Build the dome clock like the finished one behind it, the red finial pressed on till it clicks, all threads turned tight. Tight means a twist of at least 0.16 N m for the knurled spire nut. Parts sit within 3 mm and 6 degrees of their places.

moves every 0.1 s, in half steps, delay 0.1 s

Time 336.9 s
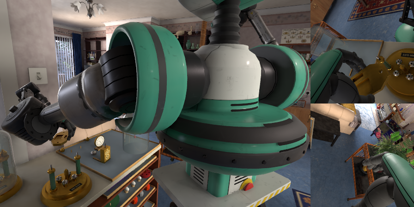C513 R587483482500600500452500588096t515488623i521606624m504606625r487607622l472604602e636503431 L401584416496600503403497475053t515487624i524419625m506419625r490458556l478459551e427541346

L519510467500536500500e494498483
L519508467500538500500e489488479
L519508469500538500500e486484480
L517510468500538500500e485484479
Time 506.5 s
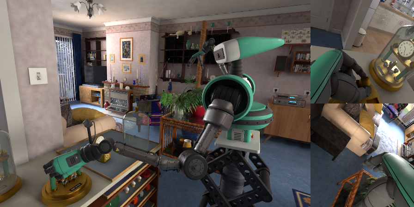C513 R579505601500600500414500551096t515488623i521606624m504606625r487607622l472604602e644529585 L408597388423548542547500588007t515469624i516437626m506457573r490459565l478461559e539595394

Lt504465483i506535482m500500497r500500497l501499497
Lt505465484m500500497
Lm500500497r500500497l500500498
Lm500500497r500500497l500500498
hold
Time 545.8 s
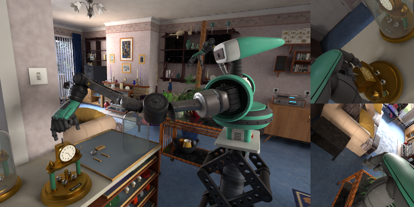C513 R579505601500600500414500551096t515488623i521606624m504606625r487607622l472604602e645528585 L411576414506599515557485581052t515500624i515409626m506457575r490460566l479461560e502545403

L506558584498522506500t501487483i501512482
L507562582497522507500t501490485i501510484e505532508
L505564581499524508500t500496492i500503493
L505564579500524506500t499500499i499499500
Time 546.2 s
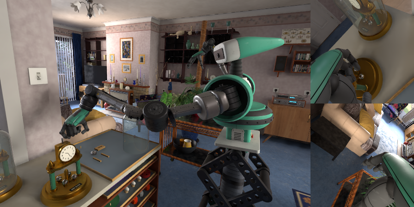C513 R579505601500600500414500551096t515488623i521606624m504606625r487607622l472604602e645528585 L412589432503599511570490570030t516485608i516423608m506457575r490460566l479461560e503553405

L508566578500522506500t500496499i501503499m500500499r500500499l500500499
L511568577499522508500t500498499i500501499r500500499l501500500
L510568575499522508500t500498500i500502500
L510568575502522507500t500500499i500501500r500500501
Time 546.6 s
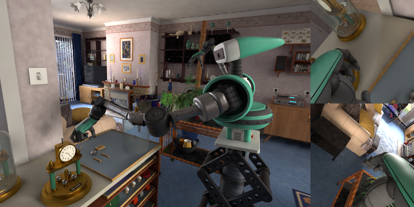C513 R579505601500600500414500551096t515488623i521606624m504606625r487607622l472604602e645528585 L414604450500600510582494557027t516482607i516424608m506457574r490460566l479461559e505560410

L510570573502522507500i500501500
L509568566500522506500m500500501
L508562557500520506500
L507550542502514505500
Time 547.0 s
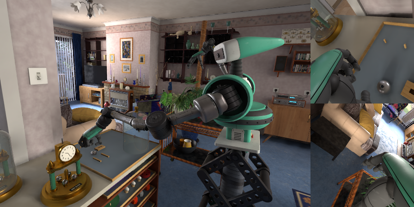C513 R579505601500600500414500551096t515488623i521606624m504606625r487607622l472604602e645528585 L415619465497599510590498543027t516482606i516425608m506457574r490460566l479461560e507566417

L505536526502510505500
L502518511
hold
hold
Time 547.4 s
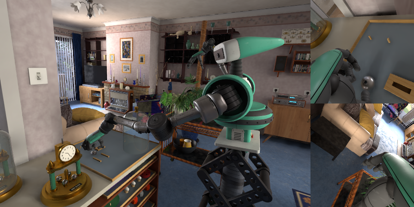C513 R579505601500600500414500551096t515488623i521606624m504606625r487607622l472604602e645528585 L416626470495599511593500537027t516482606i516425608m506457575r490460566l479461560e508569420

hold
L500512500
L498524499
L501528498
L501524498t500498500i500503500
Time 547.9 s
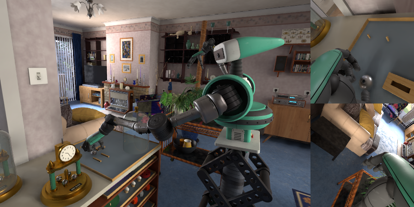C513 R579505601500600500414500551096t515488623i521606624m504606625r487607622l472604602e645528585 L416629470495599511593500537027t516482606i516425608m506457575r490460566l479461560e509570422

L500520500t501495500i501505500
L500512500i501505500
L500504500i501505500
Lt500498500i500505500
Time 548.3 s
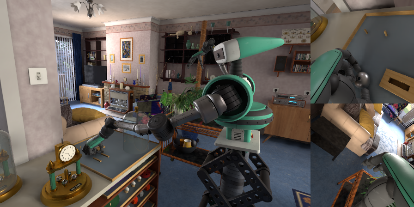C513 R579505601500600500414500551096t515488623i521606624m504606625r487607622l472604602e645528585 L416633470495599511593500537021t517478606i517429608m506457575r490460566l479461560e509570423

Li500505500
Lt500497500i500505500
Lt500500499i500501500
Lt500498499i500503498m500500498r500500498l500500499
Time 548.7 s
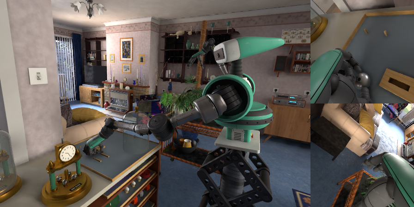C513 R579505601500600500414500551096t515488623i521606624m504606625r487607622l472604602e645528585 L416633470495599511593500537017t517477607i517434608m506457575r490460566l479461560e509570423

Lt500495498i501505497m500500497r500500497l500500497
L500500500m500500497r500500497
L500496500t501495499i501506498m500500497r500500497l501500497
L500488500m500500497r500500497
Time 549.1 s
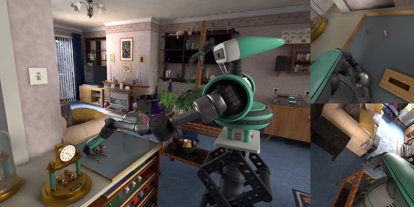C513 R579505601500600500414500551096t515488623i521606624m504606625r487607622l472604602e645528585 L416633470495599511593500537015t517475606i517434607m506457572r490460564l479461557e509571423

L500478500m500500497r500500497l501500498
L500472500t500496498m500500497r500500497l500500498
L500476500
L500486500m500500497r500499497l500500498
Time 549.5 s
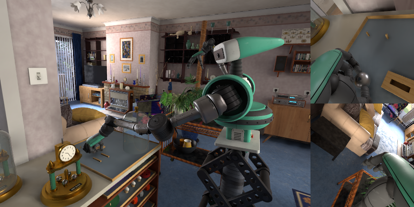C513 R579505601500600500414500551096t515488623i521606624m504606625r487607622l472604602e645528585 L416629470495599511593500537015t517475607i517433608m506457568r490460560l479461555e509570422

hold
Lm501500497l500499498
hold
Lm500499498r499499499l500499499
L501496498
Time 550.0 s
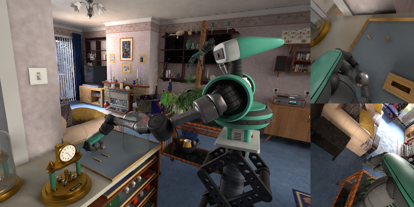C513 R579505601500600500414500551096t515488623i521606624m504606625r487607622l472604602e645528585 L416628470495599511593500537015t517475607i517433608m507457564r491459557l479460552e509570421

L500480494500498500500e494490487
L500460485500496500500m500499500r500499499l500499499
L499438470500492500500
L501428453501490498500
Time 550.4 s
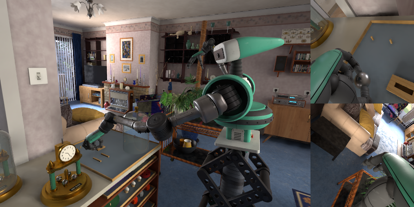C513 R579505601500600500414500551096t515488623i521606624m504606625r487607622l472604602e645528585 L416623468495599511592501538016t517475607i517433608m506455563r490458557l478459551e508568418

L500426440501488498500
L500428429500486500500
L499430425502486501500
L498434422501484498500
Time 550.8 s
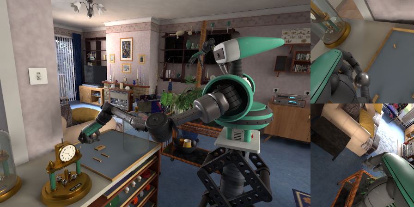C513 R579505601500600500414500551096t515488623i521606624m504606625r487607622l472604602e645528585 L416608456494599511588501547016t517475607i517433608m506455563r490458556l478459551e507565407

L497438419501484498500
L497438419500484500500e501472453
L495438419500484500500e502470458
L493438420501486498500e503472465
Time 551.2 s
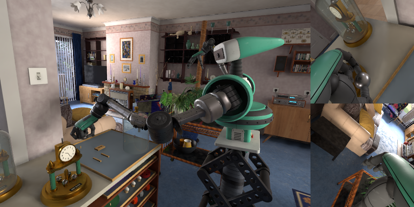C513 R579505601500600500414500551096t515488623i521606624m504606625r487607622l472604602e644529585 L416594439492599511582500557016t517475607i517433608m506455563r490458556l478459551e508560396

L493438420501488498500e504472467
L492442417500488500500
L489444418500490500500
L488450420500490500500
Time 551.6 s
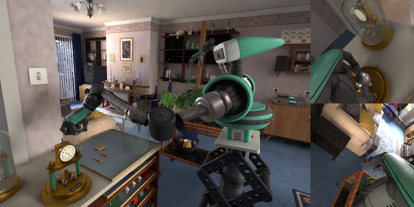C513 R579505601500600500414500551096t515488623i521606624m504606625r487607622l472604602e644528585 L414581421492599511576499565016t517475607i517433608m506455563r490458556l478459551e509554389

L490466425500490500500
L492482437500490500500
L494500459500492500500
L497512481
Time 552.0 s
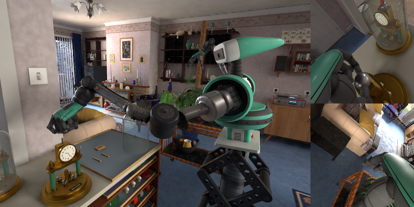C513 R579505601500600500414500551096t515488623i521606624m504606625r487607622l472604602e644529585 L412573405491599510571499570016t517475607i517433608m506455563r490458556l478459551e510550385

L498510493
hold
hold
L502506501503498499500
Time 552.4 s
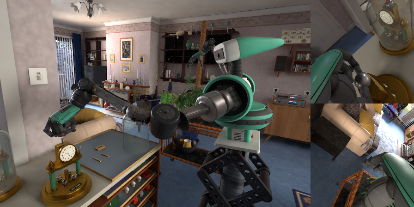C513 R579505601500600500414500551096t515488623i521606624m504606625r487607622l472604602e644529585 L411575402491599510570499571016t517475607i517433608m506455563r490458556l478459551e510550384

L500514500
L500516500503500499500
L500512500
L500508500
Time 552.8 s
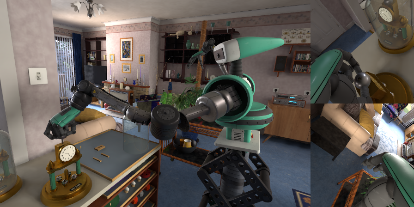C513 R579505601500600500414500551096t515488623i521606624m504606625r487607622l472604602e644529585 L412578402492599512570497572016t517475607i517433608m506455563r490458556l478459551e510551384

L500508500
hold
hold
hold
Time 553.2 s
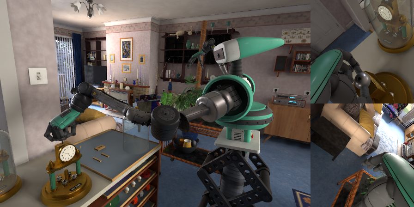C513 R579505601500600500414500551096t515488623i521606624m504606625r487607622l472604602e644529585 L411579402492599512570497572016t517475607i517433608m506455563r490458556l478459551e511552384

L501510498
L501520498
L500520500
L500514500t499497498i501505499r500499500
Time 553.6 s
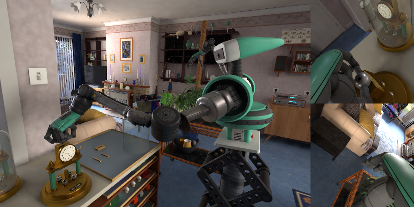C513 R579505601500600500414500551096t515488623i521606624m504606625r487607622l472604602e644529585 L412582402492599512570497572016t517475607i517433608m506455563r490458556l478459551e511552383

L500508500t499499500i500502500
L500504500t500501500i500499500r500501500
Lr500501500
Lt500502499i500498499
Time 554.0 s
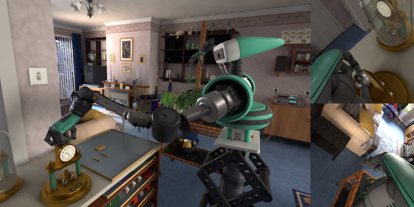C513 R579505601500600500414500551096t515488623i521606624m504606625r487607622l472604602e644529585 L411584402492599512570497572017t517475607i517432608m506455563r490458556l478459551e511553383

Lt500503500i500498500
Lt499506500i499494500m500501502r500500501l500501501
Li499494500m500501505r500502503l500501503
Lt499502500m500502507r500501506l501502506
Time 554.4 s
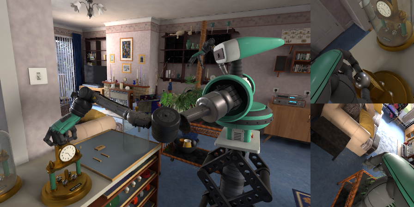C513 R579505601500600500414500551096t515488623i521606624m504606625r487607622l472604602e644529585 L411584402492599512570497572024t517480607i517428608m506456564r490458557l478459551e511553383

Lm500501507r500501504
L502488501m500500506
L502474501r500500502l500500502
L501460498
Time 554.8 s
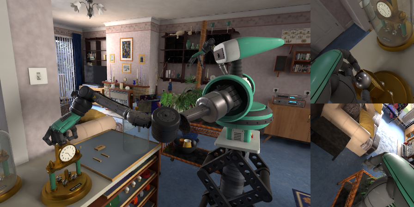C513 R579505601500600500414500551096t515488623i521606624m504606625r487607622l472604602e644529585 L412582402492599512570497572026t516481607i516425608m506457573r490460562l479461557e511553383

L501456498r500500502l500500502
L500470500r500500502
Lr500500502l500500502
Lr500500502
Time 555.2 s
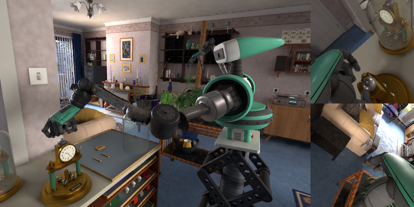C513 R579505601500600500414500551096t515488623i521606624m504606625r487607622l472604602e644528585 L412575402492599512570497572026t516481607i516425608m506456574r490460564l478461559e510550384

L500500500
hold
Lt501501503i500498505
Lt502508511i499489513
Lt501519516i499478515
Lt501526512i499476509
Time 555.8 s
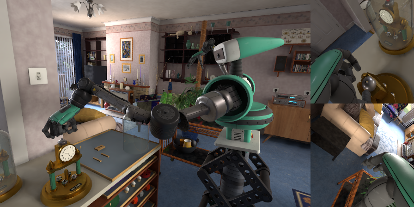C513 R579505601500600500414500551096t515488623i521606624m504606625r487607622l472604602e644529585 L412575402492599512570497572031t517484611i516420615m506456574r490460566l478461560e510550384

Lt501522505i501487503
Lt498511500i500493499
Lt497505499
hold
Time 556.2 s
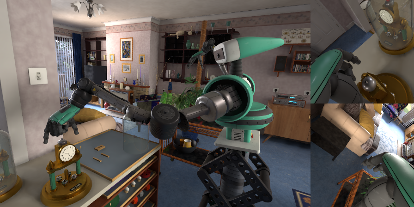C513 R579505601500600500414500551096t515488623i521606624m504606625r487607622l472604602e644529585 L412575402492599512570497572069t518511624i515397624m506456574r490460566l478461560e510550384

Lt499501500i500499500
hold
R501494498 L500492500
R503480499e503482499 L500478500e501490509
R503462499e503464497 L502462501e502482518
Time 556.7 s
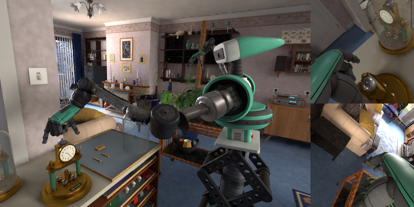C513 R579505601500600500414500551096t515488623i521606624m504606625r487607622l472604602e644528585 L412574402492599512570497572072t515512623i515394623m506456574r490460566l478461560e510550384

R503448499e499452497 L503448499e502472522
R503450499e499452497 L503450499e499470523
R500454500e501456496 L500456500e501470520
R499462502e501462498 L500464500e502472518
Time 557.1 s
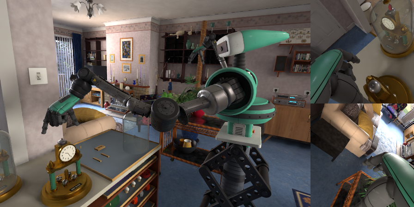C513 R580495601500600500414500550096t515488623i521606624m504606625r487607622l472604602e643519585 L412564402492599512570497572072t515512623i515394623m506456574r490460566l478461560e510545389

R497462501e501464498 L499464502e502470518
R497466501e501464498 L499468502e503470520
R498476499e512468496 L500478500e503476520
L500492500e502492516
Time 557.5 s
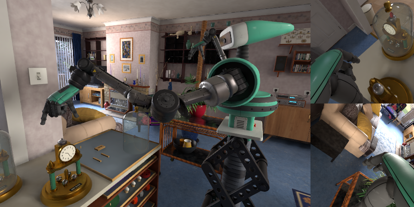C513 R579486601500600500414500550096t515488623i521606624m504606625r487607622l472604602e643510584 L412556402492599512570497572072t515512623i515394623m506456574r490460566l478461560e510538393

R499500502 L500502500498500499500e501504509
hold
L497498501500500500500
L500496500
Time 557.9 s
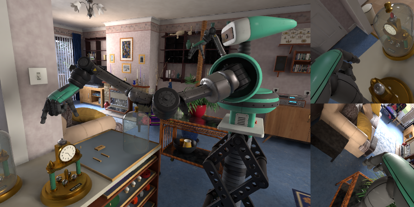C513 R579486601500600500414500551096t515488623i521606624m504606625r487607622l472604602e645508584 L412555402492599511570497572072t515512623i515394623m506456574r490460566l478461560e511538395

hold
hold
R503498499
hold
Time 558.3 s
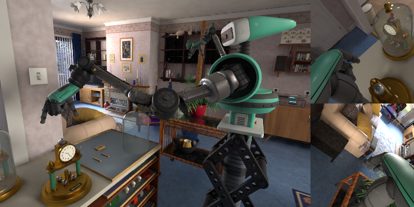C513 R579486601500600500414500551096t515488623i521606624m504606625r487607622l472604602e645508584 L412555402492599512570497572072t515512623i515394623m506456574r490460566l478461560e511538395

hold
hold
hold
hold
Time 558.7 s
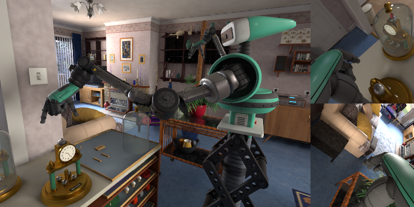C513 R579486601500600500414500551096t515488623i521606624m504606625r487607622l472604602e645508584 L412555402492599512570497572072t515512623i515394623m506456574r490460566l478461560e511538395

L500498500
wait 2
L499472513499508497500t500493502i500511502
L498446527497516497500t500488502i500517502
L494438554495520496500t500487501i500516501
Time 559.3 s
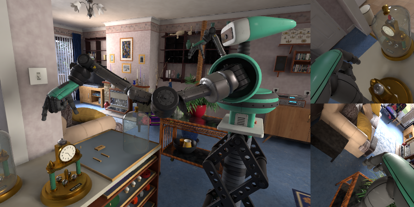C513 R579485601500600500414500551096t515488623i521606624m504606625r487607622l472604602e645508584 L411551404493599511573497569065t515509624i515401625m506456574r490460566l478461560e510537396

L490446580493524495500t500490500i500512500
L486460596493526497500i500512500
L486476602493526497500t500495499i500512500
L487490604493526497500t500491500i500512500
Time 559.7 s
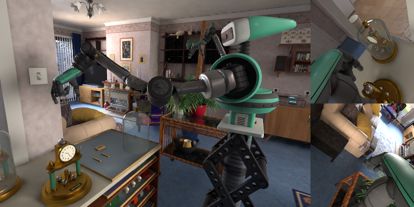C513 R579485601500600500414500551096t515488623i521606624m504606625r487607622l472604602e645508584 L409541421498600507584498555043t515496625i515420625m506456574r490460566l478461560e506529406

L489498605493526497500t500490500i500512500
L495506606493526497500t500491500i500505500
L499510607494526498500t500491500i500505500
L506514605494524500500t500490500i500503500
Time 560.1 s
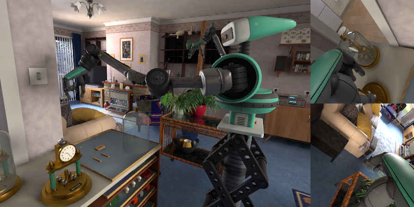C513 R579485601500600500414500551096t515488623i521606624m504606625r487607622l472604602e645508584 L407541444502600501593498537027t515485625i515431626m506456574r490460566l478461560e504522421

L511518605494524500500t500489500
L516524601494524500500t500497499i501505499l501500499
L523528599494524500500t500494498i501509498m500500498r500500498l501500498
L531532596494522500500t500499500i500501500m500500501r499500500l501500500
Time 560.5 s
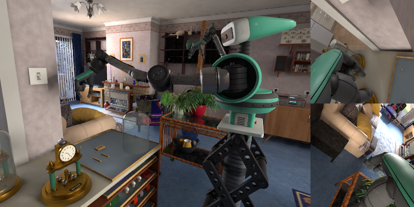C513 R579485601500600500414500551096t515488623i521606624m504606625r487607622l472604602e645508584 L410546466502600495598499520014t515475624i516436625m506456574r490460566l479461559e506518434

L537534592494522500500t500495500i500502500m499500500l500499500
L543536588494522500500t500492499i500504499m500500497r500499498l500500498
L548540585494520500500t499499500i499496500m500500501r500500501l500500501
L555542579493520502500m500500502l500500501
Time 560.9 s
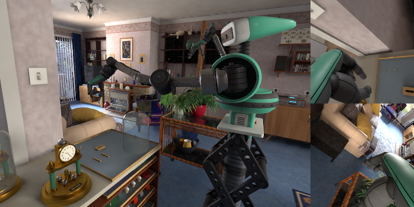C513 R579485601500600500414500551096t515488623i521606624m504606625r487607622l472604602e645508584 L418554487501599490600499503005t515469624i516441624m506456572r490459564l479461558e509523442

L559544575493520502500t500504501i499494501m500500502
L563548570496518500500e514544508
L566550567496518500500
L567554560494518500500
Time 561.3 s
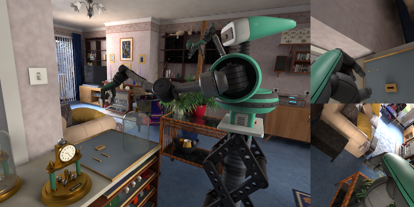C513 R579485601500600500414500551096t515488623i521606624m504606625r487607622l472604602e645508584 L431564503498599485599500489012t515472624i515434625m506456574r490460566l478461560e512533446

L567556559494518500500
L569558555495518502500
L568562550495518502500
L565568547496518500500
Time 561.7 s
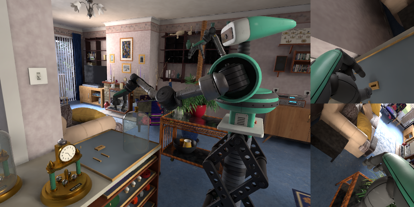C513 R579485601500600500414500551096t515488623i521606624m504606625r487607622l472604602e645508584 L446577515494598480597501476012t515472624i515434625m506456574r490460566l478461560e517543448

L564570544496518500500
L560576539495516502500
L556580537495516502500
L548586532495516502500
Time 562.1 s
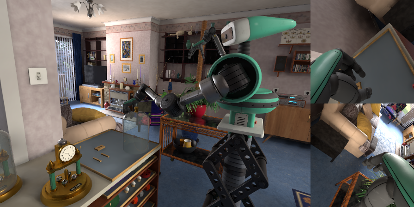C513 R579485601500600500414500551096t515488623i521606624m504606625r487607622l472604602e645508584 L459593525491597477593500463012t515472624i515434625m506456574r490460566l478461560e523551450

L541588527497516503500
L529586520497514503500
L520580514497514501500e513506510
L512564509497510501500e503494508
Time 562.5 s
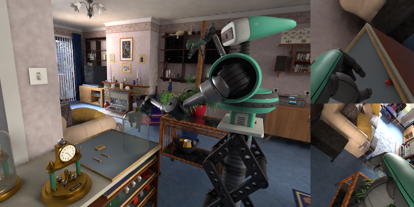C513 R579485601500600500414500551096t515488623i521606624m504606625r487607622l472604602e645508584 L467612531486596475588500453012t515472624i515434625m506456574r490460566l478461560e529556453

L503542503499506502500e498492506
L501520503
hold
hold
